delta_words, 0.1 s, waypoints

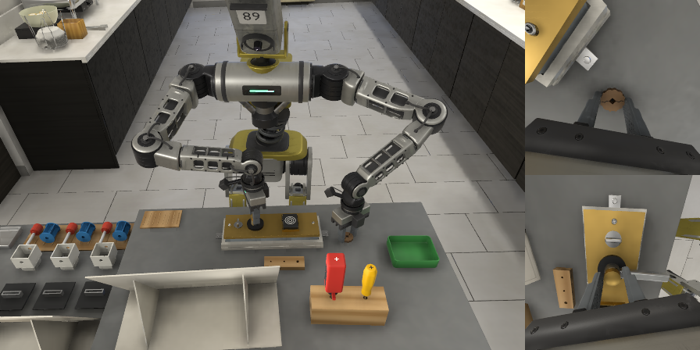R -53 858 874, -1 100 0, -27 0 96, 34. L 239 935 852, 0 100 0, 86 0 51, 38. Base. Camera 948, -2 62 78, 100 3 0

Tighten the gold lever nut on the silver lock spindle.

R right 1 up 1 ccw 41 L right 0 tipaway 0 close 10 B500500500
